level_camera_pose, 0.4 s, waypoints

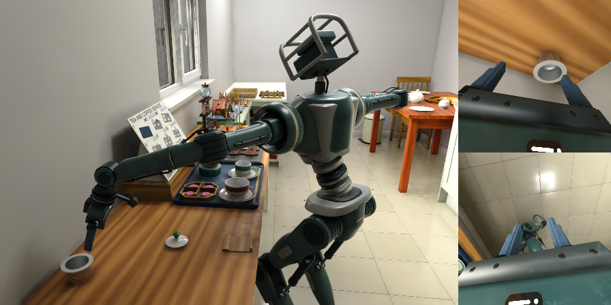R 505 538 1689, 0 100 0, 100 0 -6, 49. L -412 559 879, -32 95 -1, 4 0 -100, 105. Base. Camera 1411, -1 33 95, 100 2 0
R626634672500600500600500494049 L397640470468595499504500400105 B500500500

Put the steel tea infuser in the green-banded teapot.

L388640457466594496512500401105
